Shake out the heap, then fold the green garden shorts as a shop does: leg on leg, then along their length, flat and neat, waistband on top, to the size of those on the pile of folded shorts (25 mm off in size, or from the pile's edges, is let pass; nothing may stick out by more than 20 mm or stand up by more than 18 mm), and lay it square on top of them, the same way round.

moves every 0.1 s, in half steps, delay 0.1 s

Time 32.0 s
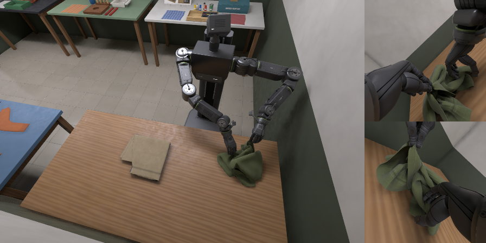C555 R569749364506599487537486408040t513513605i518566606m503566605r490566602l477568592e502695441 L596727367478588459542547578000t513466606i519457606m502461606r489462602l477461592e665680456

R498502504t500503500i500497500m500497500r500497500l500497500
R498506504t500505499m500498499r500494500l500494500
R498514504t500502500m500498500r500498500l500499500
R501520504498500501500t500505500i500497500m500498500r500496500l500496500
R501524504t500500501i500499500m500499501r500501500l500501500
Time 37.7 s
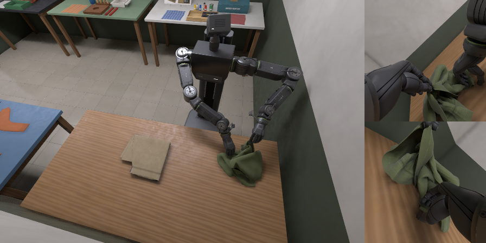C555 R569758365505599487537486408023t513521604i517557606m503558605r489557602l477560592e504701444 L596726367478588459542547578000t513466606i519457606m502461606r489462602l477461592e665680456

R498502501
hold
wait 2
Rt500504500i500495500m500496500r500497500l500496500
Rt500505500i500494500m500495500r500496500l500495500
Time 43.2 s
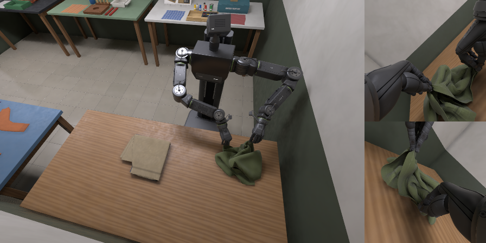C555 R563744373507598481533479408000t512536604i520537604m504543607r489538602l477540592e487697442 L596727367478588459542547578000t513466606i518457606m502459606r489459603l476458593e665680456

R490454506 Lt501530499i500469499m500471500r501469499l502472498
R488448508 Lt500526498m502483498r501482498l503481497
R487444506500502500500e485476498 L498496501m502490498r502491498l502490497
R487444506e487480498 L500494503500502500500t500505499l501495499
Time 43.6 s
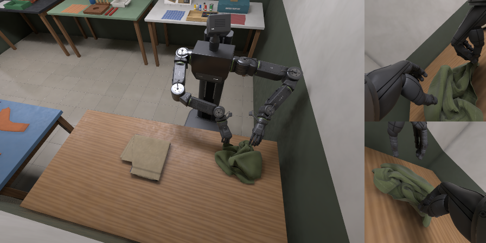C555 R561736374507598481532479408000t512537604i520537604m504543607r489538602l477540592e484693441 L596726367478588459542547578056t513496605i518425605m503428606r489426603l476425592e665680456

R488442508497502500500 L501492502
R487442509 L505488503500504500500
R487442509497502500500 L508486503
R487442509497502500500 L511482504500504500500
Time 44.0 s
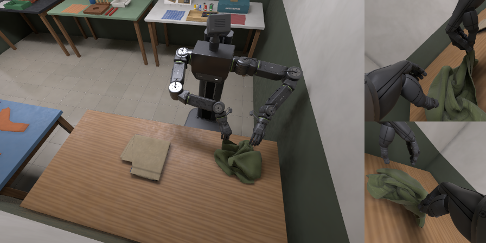C555 R559726375507598479531478407000t512537604i520537604m504543607r489538602l477540592e481689441 L597725367477588459543547577061t513498605i518424605m504425605r489424602l477424591e665680457

R486444512497502500500e483460499 L513480502500504500500
R486444512496502498500e485450498 L514478504
R484444512 L515476502499504498500
R485444510497502500500 L517476504500504500500
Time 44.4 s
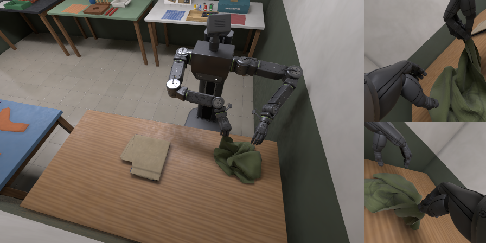C555 R557717376507597477530476408000t512537604i520537604m504544607r489538602l477540592e478681440 L599722367476588460545547576061t513498605i518424605m504424605r489424602l477424591e666679459

R484444512497502500500 L517476504500504500500
R484444509 L514476504500504500500
R484444509497502497500 L514480504500504500500
R482444510496504498500 L514482504498504501500
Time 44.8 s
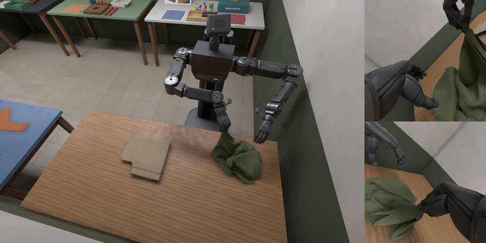C555 R555708377507597476529475408000t512537604i520537604m504544607r489538602l477540592e475676441 L602718367475588460547547575061t513498605i518424605m504424605r489424602l477424591e667679461

R481444509496506498500 L514482504498504501500
R482444510494506500500 L513482502498504501500
R479446510494506500500 L513482502500504500500
R479446510494504500500e484460509 L511484504500504500500
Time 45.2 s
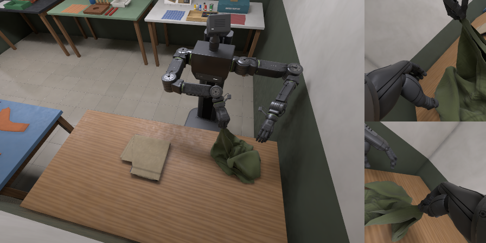C555 R552700378507596473526472407000t512537604i520537604m504544607r489538602l477540592e473672442 L604716367474588460548547574061t513498605i518424605m504424605r489424602l477424591e667678463

R478446511496504498500e485452510 L512486505499504498500
R478444511496506498500e488452511 L512486505499504498500
R478444511494506500500e486460512 L514486504500504500500
R478446511494506500500e488456513 L513486502500504500500
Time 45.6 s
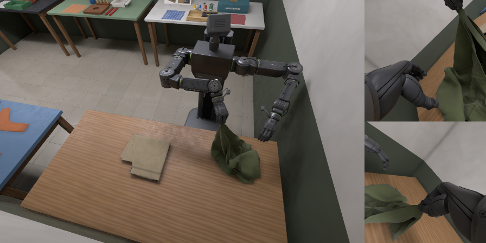C555 R548690380507595470523469408000t512537604i520537604m504544607r489538602l477540592e470664444 L607713367473588461550547573061t513498605i518424605m504424605r489424602l477424591e668678465

R479450510494504500500e489452515 L511486504500504500500
R481456509496504498500e489458515 L510488505500504500500
R485466508e491472511 L507490505
R490476506499502498500 L505492503500502500500
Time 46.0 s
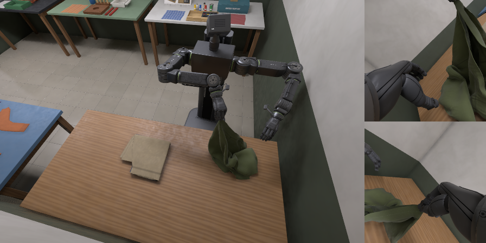C555 R545683380507594467520467408000t512537604i520537604m504544607r489538602l477540592e467657446 L609712368472588462552547571061t513498605i518424605m504424605r489424602l477424591e668678466

R494486505
hold
L497498503
hold
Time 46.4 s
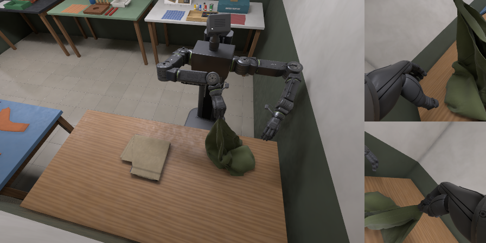C555 R545681381507594467520466408000t512537604i520537604m504544607r489538602l477540592e467656447 L609711367472588462552547571061t513498605i518424605m504424605r489424602l477424591e668678466

hold
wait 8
R497490503497500500500
R497484500493500498500
R495468497489500496500
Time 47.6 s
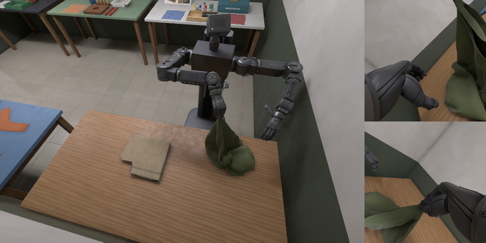C555 R545680380507594466520465408000t512537604i520537604m504544607r489538602l477540592e467656447 L609711367472588462552547571061t513498605i518424605m504424605r489424602l477424591e668678466

R493456492483498496500
R491442489480498496500
R491434487476496494500
R490428485475498495500
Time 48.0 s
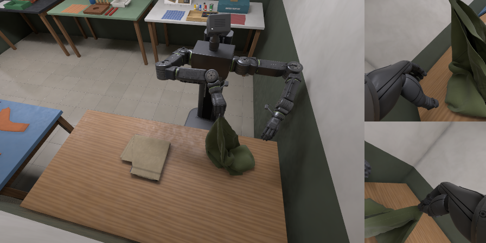C555 R544672378510590457520456413000t512537604i520537604m504544607r489538602l477540592e465654448 L609711368472588462552547571061t513498605i518424605m504424605r489424602l477424591e668678466

R490426482473496494500
R489428481473498494500
R489430481475496493500
R487430479476496494500
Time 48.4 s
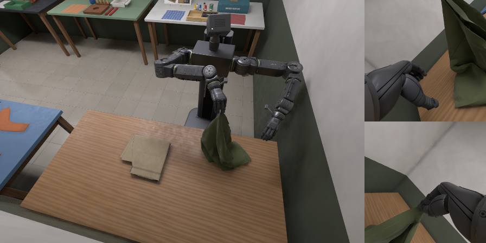C555 R543660374514582444519442421000t512537604i520537604m504544607r489538602l477540592e464652449 L609711368472588462552547571061t513498605i518424605m504424605r489424602l477424591e668678466

R489430478476496494500
R487430476476496494500
R487430476478496493500
R486432475478496493500
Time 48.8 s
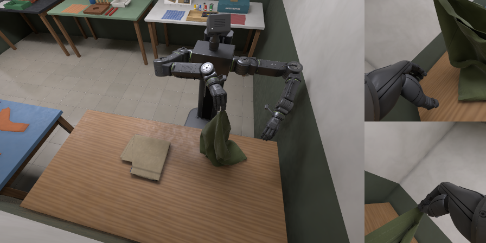C555 R541650369517574435519433428000t512537604i520537604m504544607r489538602l477540592e464650450 L609711368472588462552547571061t513498605i518424605m504424605r489424602l477424591e668678466

R486432472479496494500
R488438474479496494500
R489446478482498495500
R491458484486498496500
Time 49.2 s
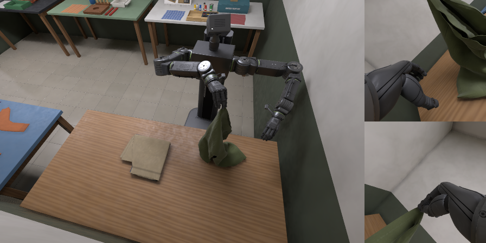C555 R539637364522565427518424438000t512537604i520537604m504544607r489538602l477540592e464649450 L609711367472588462552547571061t513498605i518424605m504424605r489424602l477424591e668678466

R492470491490498498500
R495482497
hold
hold
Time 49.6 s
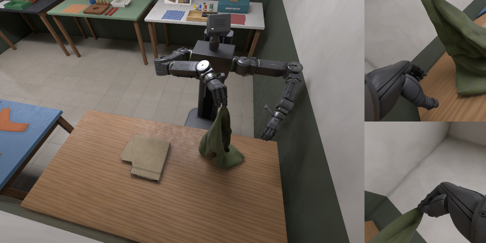C555 R538634362523562425518421441000t512537604i520537604m504544607r489538602l477540592e465649450 L609711368472588462552547571061t513498605i518424605m504424605r489424602l477424591e668678466

hold
hold
hold
hold
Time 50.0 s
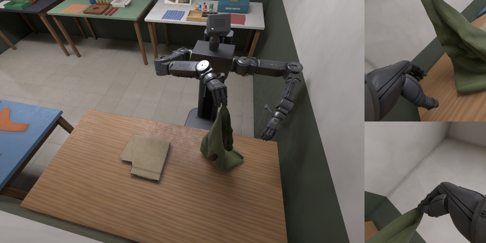C555 R538634362523562425518421441000t512537604i520537604m504544607r489538602l477540592e465649450 L609711367472588462552547571061t513498605i518424605m504424605r489424602l477424591e668678466

hold
hold
hold
hold
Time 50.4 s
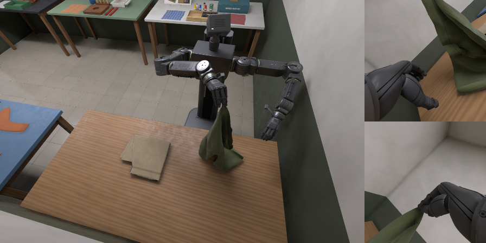C555 R538634362523562425518421441000t512537604i520537604m504544607r489538602l477540592e465649450 L609711367472588462552547571061t513498605i518424605m504424605r489424602l477424591e668678466

hold
hold
hold
hold
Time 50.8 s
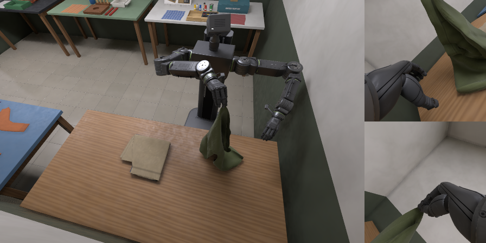C555 R538634362523562425518421441000t512537604i520537604m504544607r489538602l477540592e465649450 L609711367472588462552547571061t513498605i518424605m504424605r489424602l477424591e668678466

hold
hold
hold
hold
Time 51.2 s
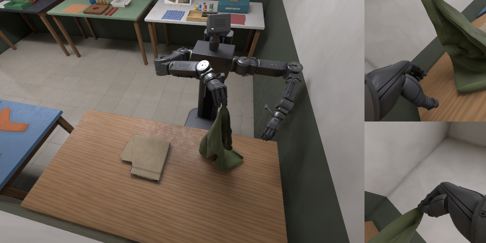C555 R538634362523562425518421441000t512537604i520537604m504544607r489538602l477540592e465649450 L609711367472588462552547571061t513498605i518424605m504424605r489424602l477424591e668678466

hold
hold
hold
hold
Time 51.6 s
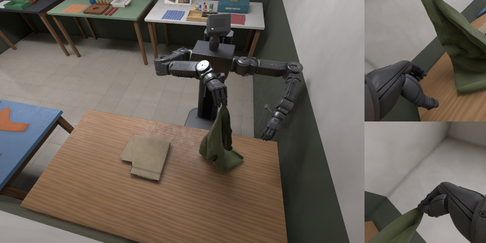C555 R538634362523562425518421441000t512537604i520537604m504544607r489538602l477540592e465649450 L609711367472588462552547571061t513498605i518424605m504424605r489424602l477424591e668678466

hold
hold
hold
hold
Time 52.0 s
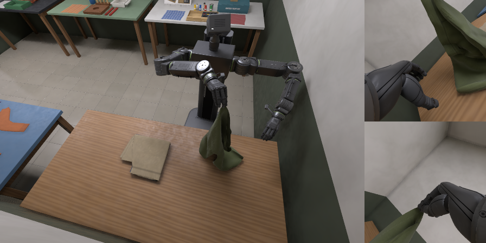C555 R538634362523562425518421441000t512537604i520537604m504544607r489538602l477540592e465649450 L609711367472588462552547571061t513498605i518424605m504424605r489424602l477424591e668678466

hold
hold
hold
hold
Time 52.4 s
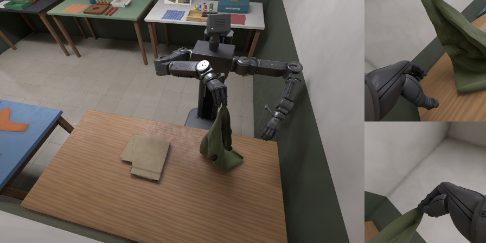C555 R538634362523562425518421441000t512537604i520537604m504544607r489538602l477540592e465649450 L609711367472588462552547571061t513498605i518424605m504424605r489424602l477424591e668678466

hold
hold
hold
hold
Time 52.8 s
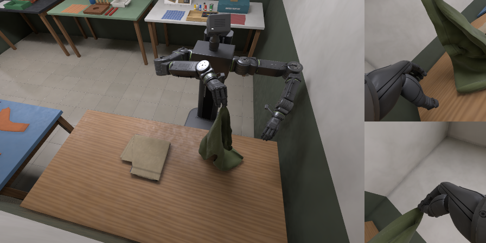C555 R538634362523562425518421441000t512537604i520537604m504544607r489538602l477540592e465649450 L609711367472588462552547571061t513498605i518424605m504424605r489424602l477424591e668678466

hold
hold
hold
hold
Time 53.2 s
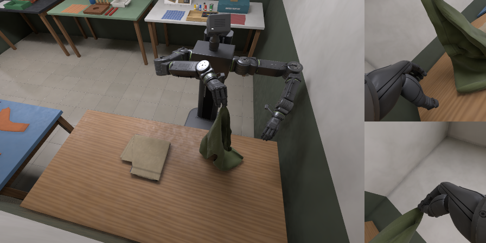C555 R538634362523562425518421441000t512537604i520537604m504544607r489538602l477540592e465649450 L609711367472588462552547571061t513498605i518424605m504424605r489424602l477424591e668678466

hold
hold
hold
hold
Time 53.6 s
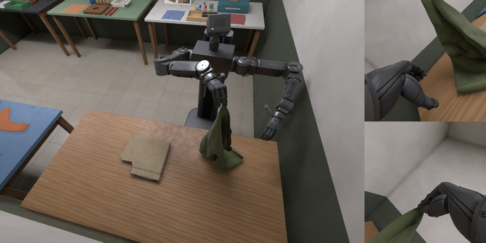C555 R538634362523562425518421441000t512537604i520537604m504544607r489538602l477540592e465649450 L609711367472588462552547571061t513498605i518424605m504424605r489424602l477424591e668678466

hold
hold
hold
hold
